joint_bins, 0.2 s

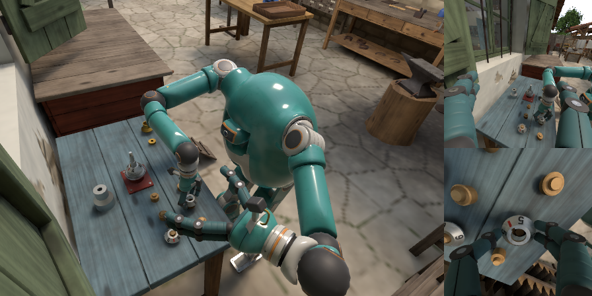R joints 98 22 -74 98 -97 89 60, 376 83 43, 0 1 -100, -81 -58 -1, 52, tips 0 -35 145, 12 34 146, -12 34 147. L joints 53 65 30 83 -54 90 -123, 471 359 452, 35 -93 -7, -93 -36 2, 126, tips 0 75 145, 12 -74 147, -12 -74 147. Torso joints 451. Base. Camera 612 625 852, -41 -61 -68, -86 51 6

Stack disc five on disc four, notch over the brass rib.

136 141 138 134 141 137 113 74 128 128 128 128 128 128 128 128 128 128 128 128 128 128 128 128 255 128 128 128 128 128 128 128 128 128 128 128 128 128
